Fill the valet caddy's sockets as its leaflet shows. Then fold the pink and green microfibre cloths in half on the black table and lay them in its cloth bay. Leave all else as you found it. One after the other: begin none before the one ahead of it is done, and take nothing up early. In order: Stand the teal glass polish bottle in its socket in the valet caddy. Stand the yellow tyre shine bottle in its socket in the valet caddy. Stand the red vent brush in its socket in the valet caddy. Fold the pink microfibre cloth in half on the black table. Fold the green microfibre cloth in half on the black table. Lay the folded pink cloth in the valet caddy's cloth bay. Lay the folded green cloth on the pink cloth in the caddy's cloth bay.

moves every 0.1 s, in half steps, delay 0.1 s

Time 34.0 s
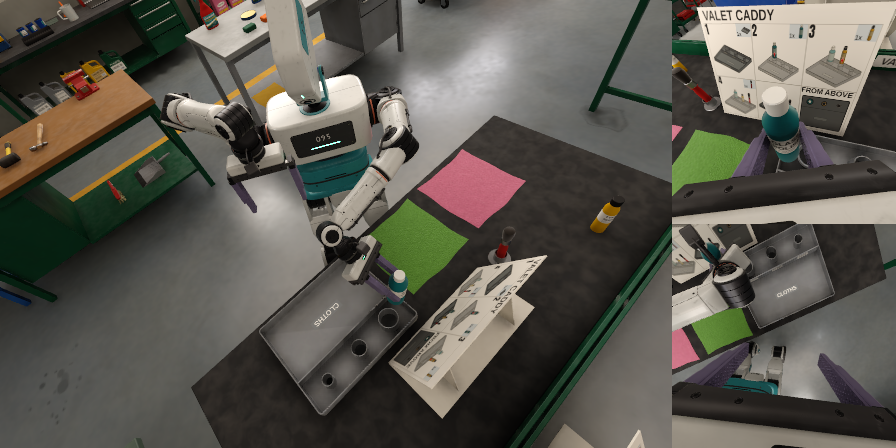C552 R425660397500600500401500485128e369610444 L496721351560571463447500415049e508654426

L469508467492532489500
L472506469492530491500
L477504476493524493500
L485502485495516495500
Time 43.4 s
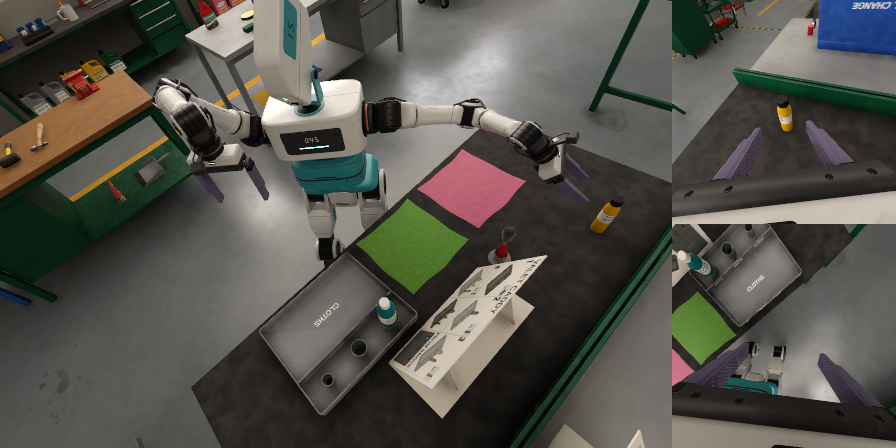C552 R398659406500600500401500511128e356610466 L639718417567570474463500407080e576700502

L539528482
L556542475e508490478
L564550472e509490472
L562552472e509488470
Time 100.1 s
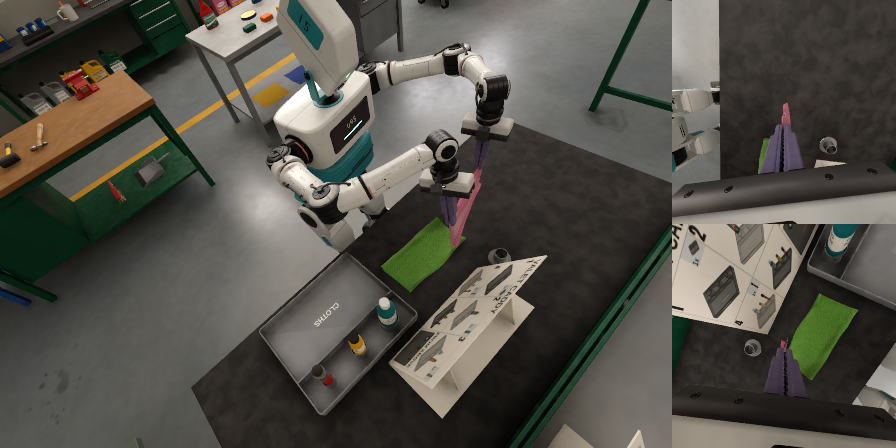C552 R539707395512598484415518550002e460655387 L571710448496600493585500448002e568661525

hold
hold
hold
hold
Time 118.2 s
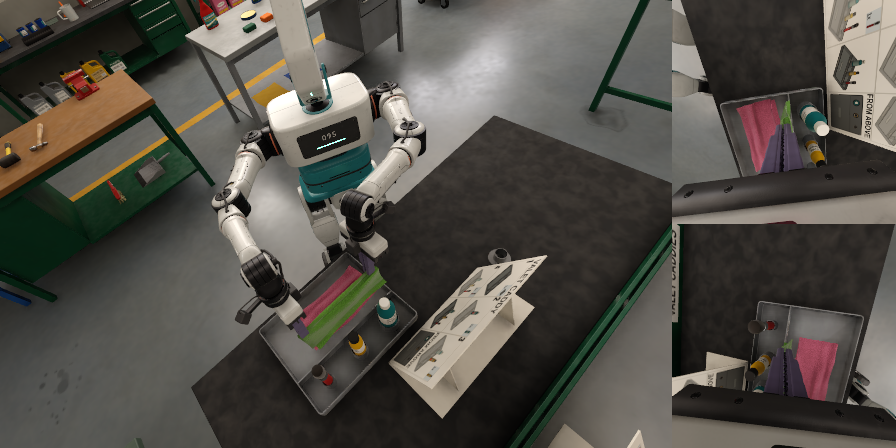C552 R431708324507598482435519573002e390659400 L477709365496600492566496425002e516657434

hold
L504500499
hold
hold
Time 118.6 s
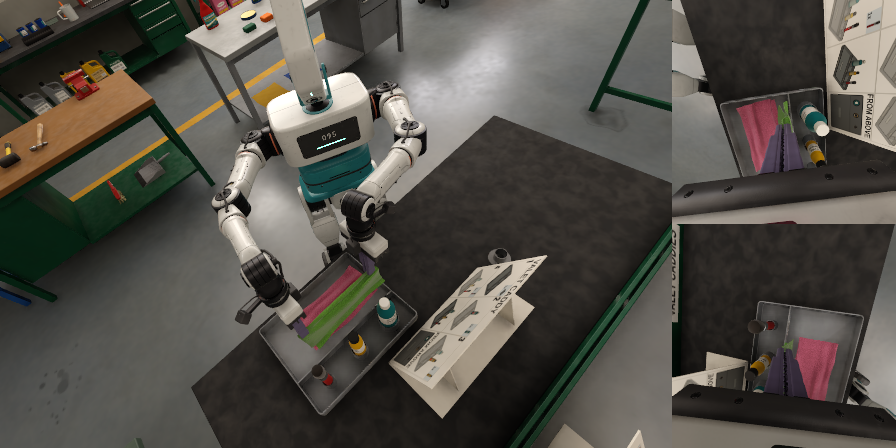C552 R431708324507598482435519573002e390659400 L478709365496600492566496425002e517657434

hold
hold
hold
hold
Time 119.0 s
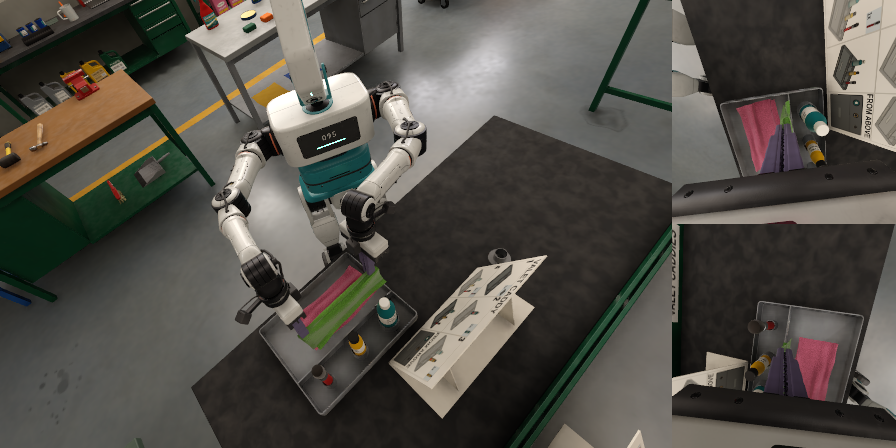C552 R431708324507598482435519573002e390659400 L478709365496600492566496425002e517657434

hold
hold
hold
hold
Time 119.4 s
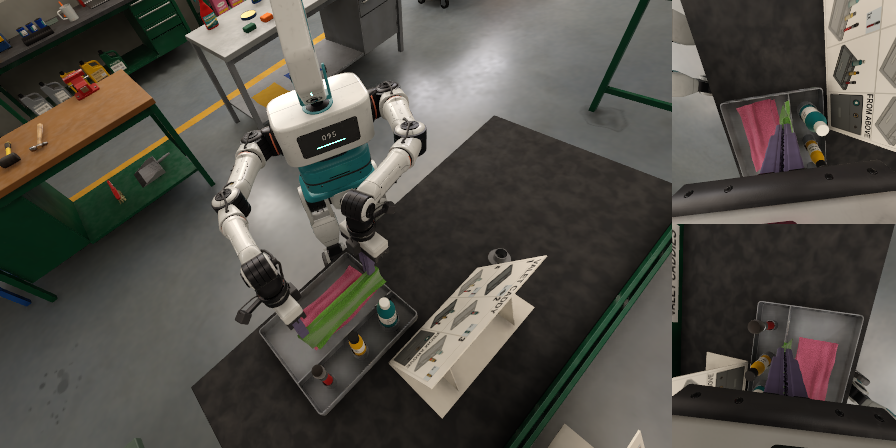C552 R431708324507598482435519573002e390659400 L478709365496600492566496425002e517657434

hold
hold
hold
hold
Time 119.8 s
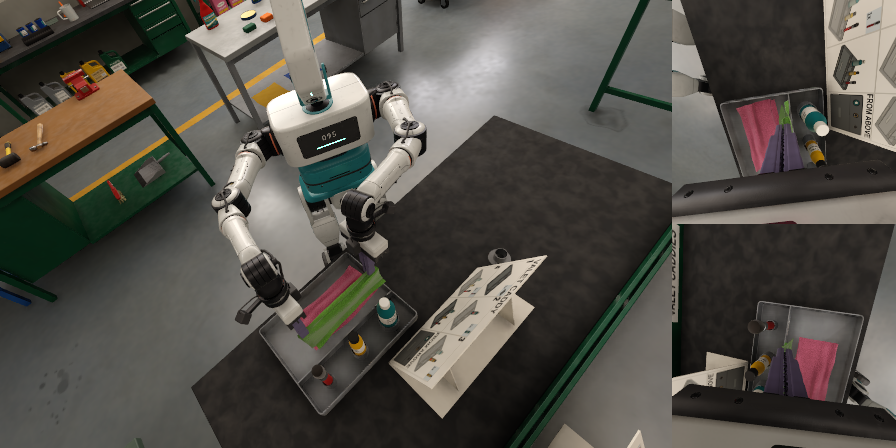C552 R431708324507598482435519573002e390659400 L478709365496600492566496425002e517657434

hold
hold
hold
hold
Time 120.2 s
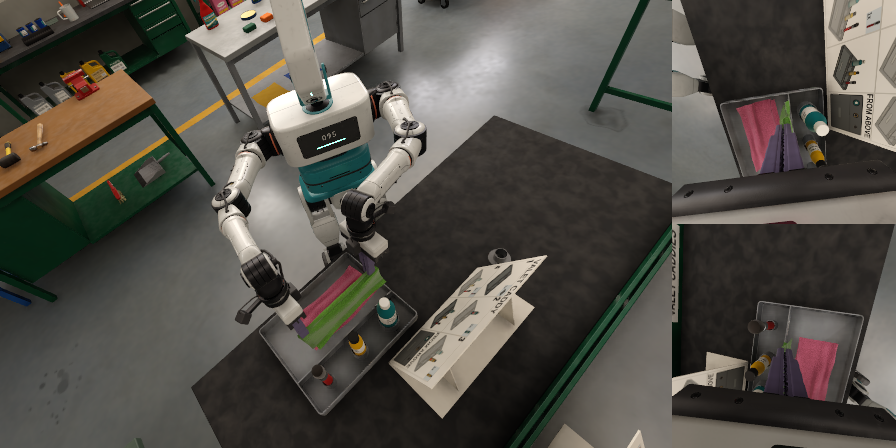C552 R431708324507598482435519573002e390659400 L478709365496600492566496425002e517657434

R498522498 L500522498
R495546497 L497546496
R488562500500500502500 L492562500
R483566509502500502500 L485566509500500502500
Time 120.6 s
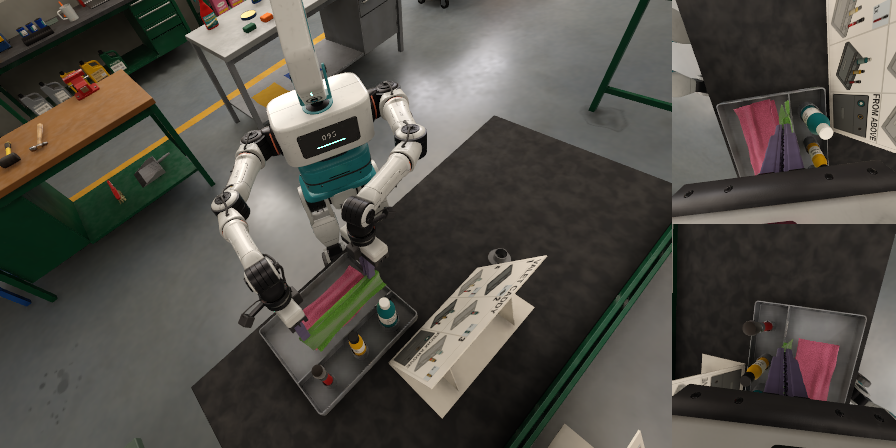C552 R431714324507598482435518573002e388661399 L477715364496600492566496425002e517659434

R476564523502500502500 L478562523
R469558532503500504500 L473558530
R466554537505502503500 L466554537502500502500
R467552539507500503500 L467550539
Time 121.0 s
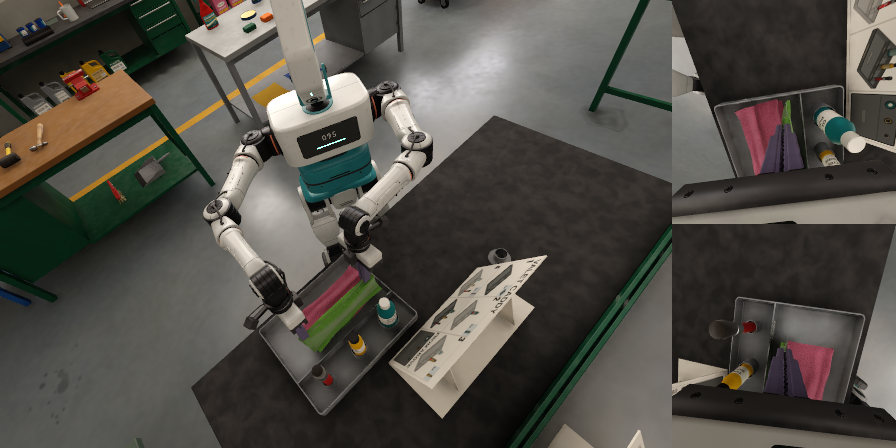C552 R425728329505599484434516574002e378668400 L471729369495600492565497424002e521666433

R467552539505500503500 L469550539
R468550537505500503500 L470550536
R470552534505500505500 L472550534
R473554532 L473552532
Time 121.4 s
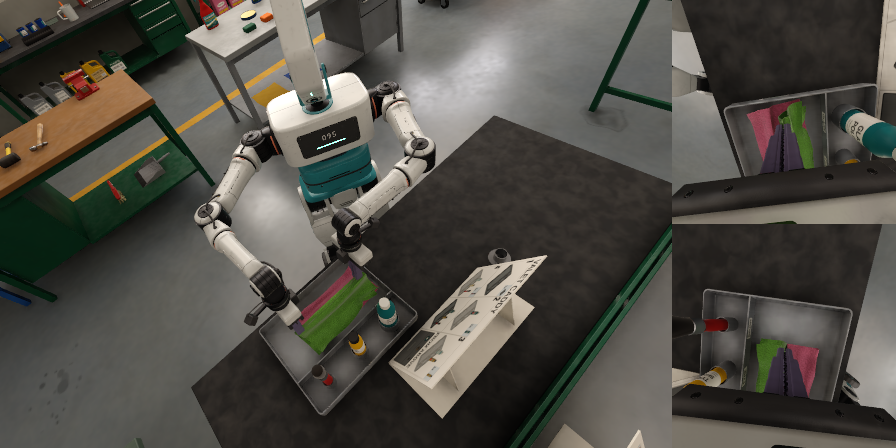C552 R417741338502599488434510575002e366674403 L463741378495600493566498424002e523673433

R475554529505500503500 L475554531502500502500
R475552529505500503500 L475552529
R480544522 L482544522
R485532515502500502500 L487530515
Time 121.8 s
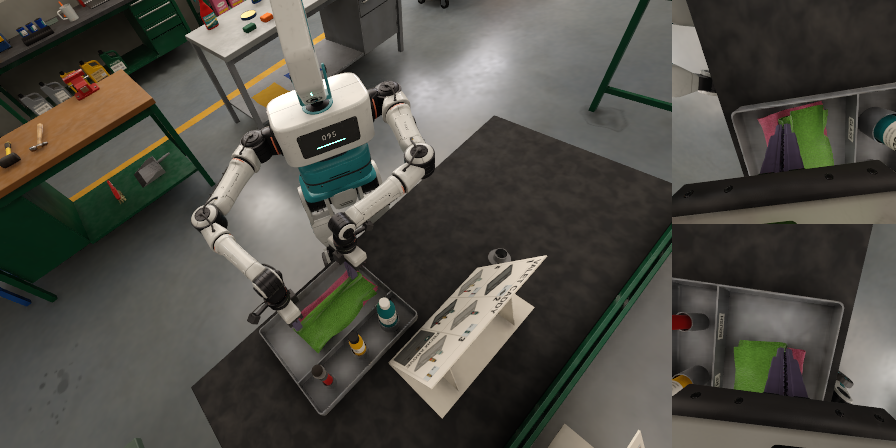C552 R412752344500599490434508575002e360679405 L458752384494600493566499424002e522679433

R494516509 L494516509
hold
R498500500
hold
R500500498502500500520 L500500500500500500520
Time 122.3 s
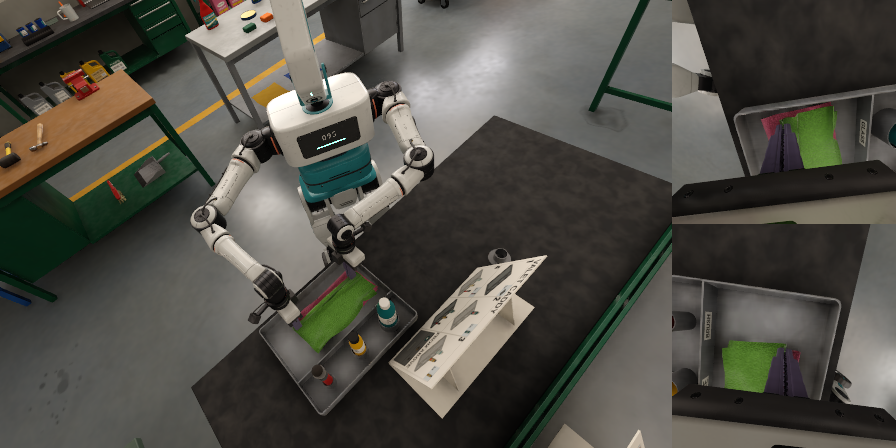C552 R411754345500600491434507575002e360680406 L457755386494600493565499424002e522680433

hold
hold
hold
hold
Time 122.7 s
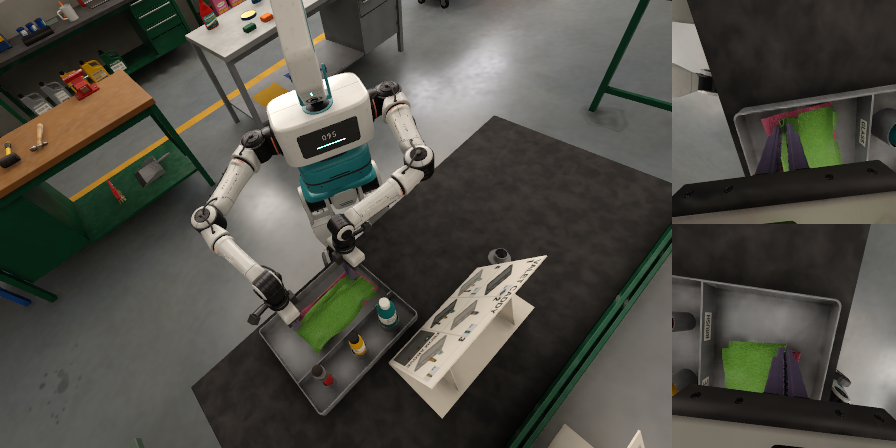C552 R411754345500600492434506575017e360680405 L457755386494600493566499424022e522680433

hold
hold
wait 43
R498500502 L498500502
R488500514 L488500512
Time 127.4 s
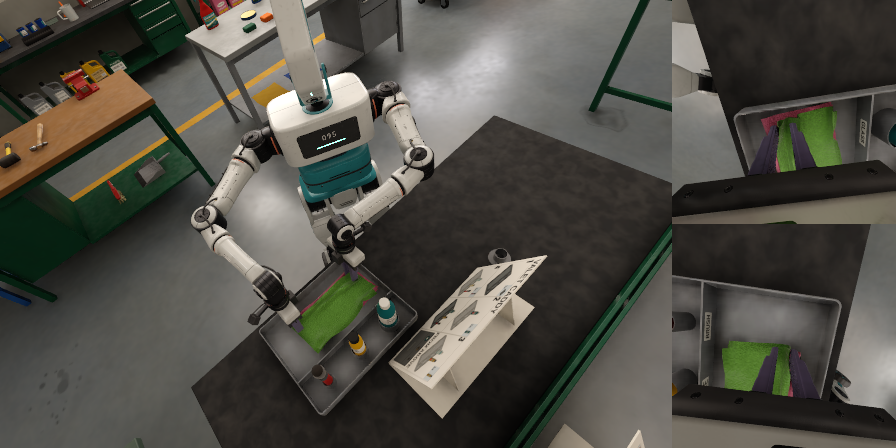C552 R411754345500600492434506575022e360680405 L457755386494600493566499424022e522680433

R478496525 L480496522
R481476520 L482474522
R490450510 L490448512
R497422505 L497422505
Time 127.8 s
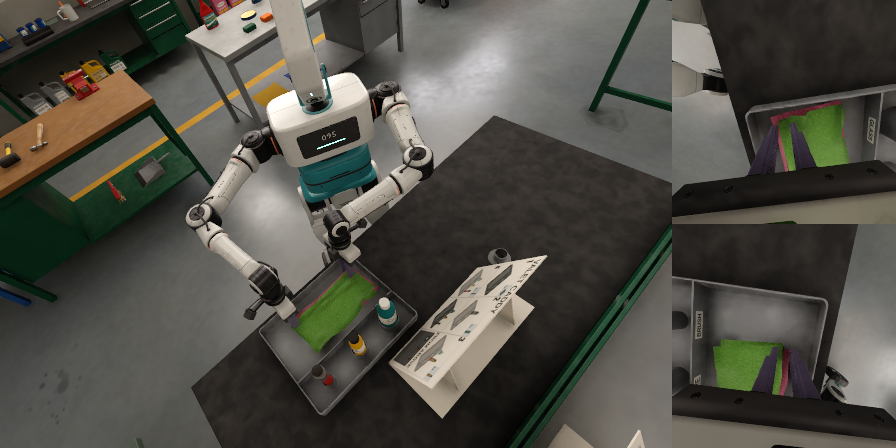C552 R407750349500600491434506575022e354677408 L454750390494600493565499424022e522677433

R499402504 L499404504
R494400522 L494400522
R488408543 L488408543
R482424565e459470528 L482426565
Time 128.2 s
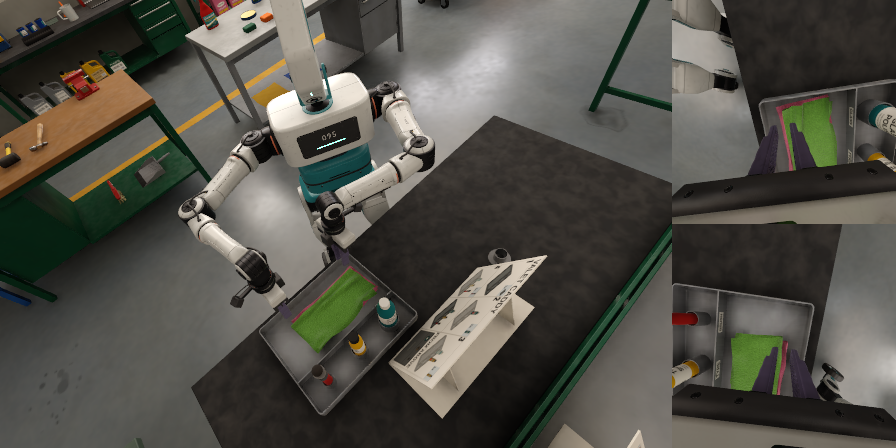C552 R406730353500600491434506575022e351670410 L453730393494600493566499424022e523666434

R479442573e455474533 L479444573
R481464563 L483462562
R488482543 L488480543
R496494521 L494492522
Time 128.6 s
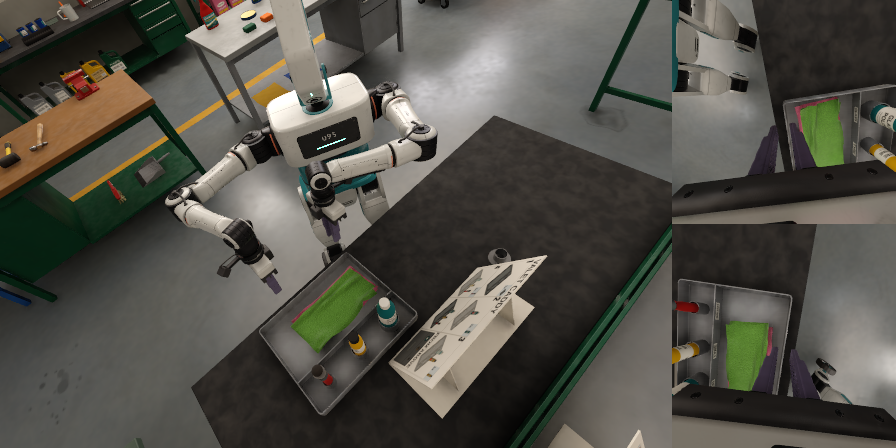C552 R403719366500600491434507575022e344666416 L449719406494600493566498425022e524661434

L497498507502500500500
R500500500 L500500500
hold
hold
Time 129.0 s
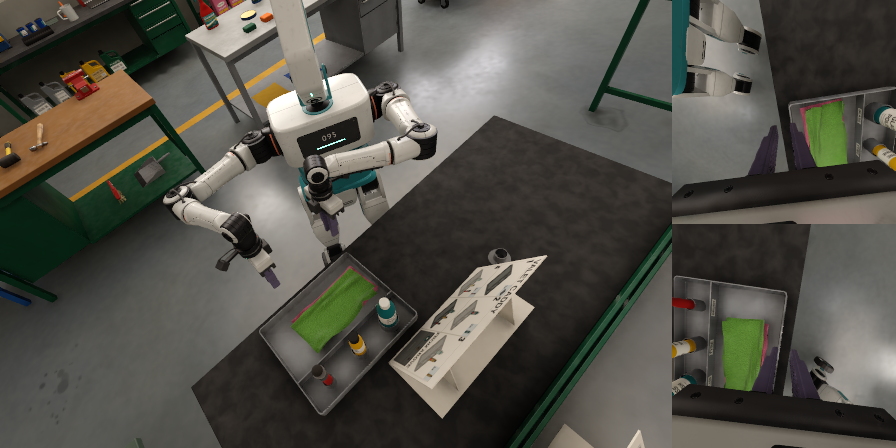C552 R402718368500600491434506575022e342666417 L448718409494600493566499425022e524660434

hold
hold
hold
hold
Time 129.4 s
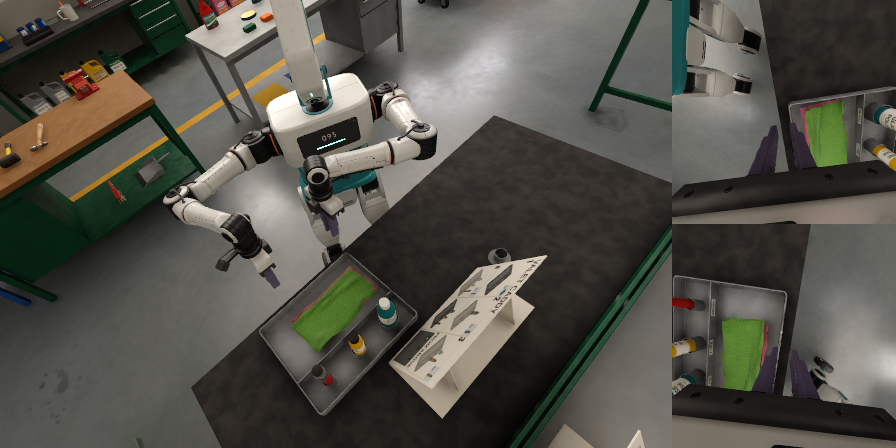C552 R402718368500600492434506575022e342666417 L449718409494600494566499425022e524660434

hold
hold
hold
hold
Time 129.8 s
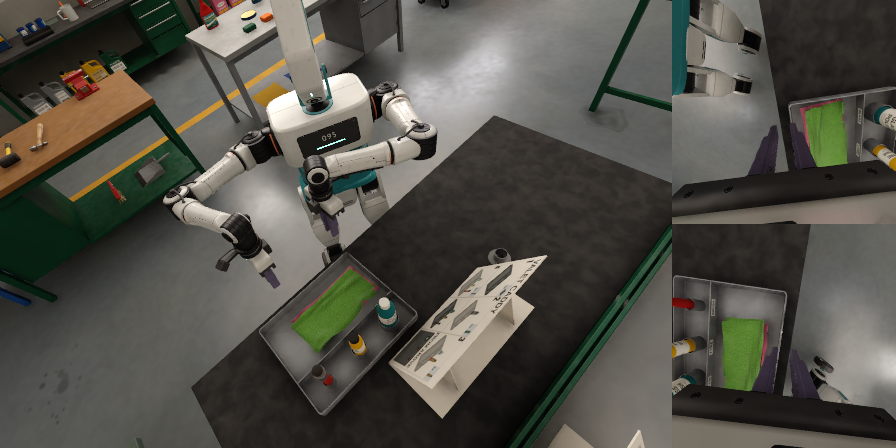C552 R402718368500600492434506575022e342666417 L449718409494600494566499425022e524660434

done
